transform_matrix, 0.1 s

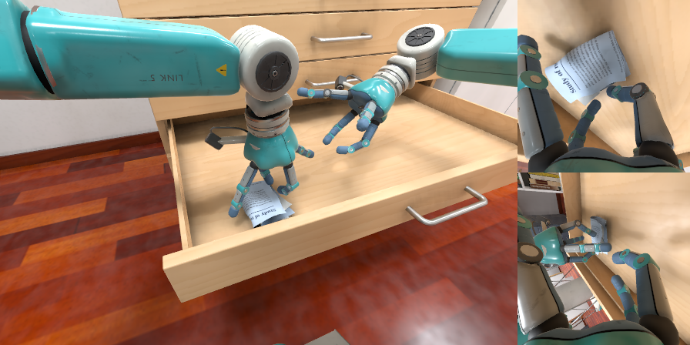R 461 -286 385, -12 80 -59, -63 -52 -57, 114, tips 0 -102 102, 24 0 123, 0 25 123, -101 0 104. L 438 -163 326, 5 -16 -99, 94 34 -1, 16, tips 0 14 120, 93 0 111, 0 -15 119, -95 0 110. Camera 164 -29 607, 72 -27 -64, -34 -94 0
right matrix: 0.766 -0.631 -0.125 0.461 -0.301 -0.523 0.798 -0.286 -0.568 -0.573 -0.590 0.385; gripper: 0.114; thumb: 0.000 -0.102 0.102; index: 0.024 0.000 0.123; middle: 0.000 0.025 0.123; ring: -0.101 0.000 0.104
left matrix: -0.339 0.940 0.047 0.438 0.926 0.342 -0.157 -0.163 -0.164 -0.010 -0.986 0.326; gripper: 0.016; thumb: 0.000 0.014 0.120; index: 0.093 0.000 0.111; middle: 0.000 -0.015 0.119; ring: -0.095 0.000 0.110

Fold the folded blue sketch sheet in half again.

right thumb: 0.000 -0.103 0.102; index: 0.025 0.000 0.123; ring: -0.101 0.000 0.103
left matrix: -0.339 0.939 0.047 0.439 0.926 0.343 -0.156 -0.162 -0.163 -0.009 -0.987 0.316; gripper: 0.031; thumb: 0.000 0.022 0.124; index: 0.096 0.000 0.108; middle: 0.000 -0.021 0.123; ring: -0.096 0.000 0.108
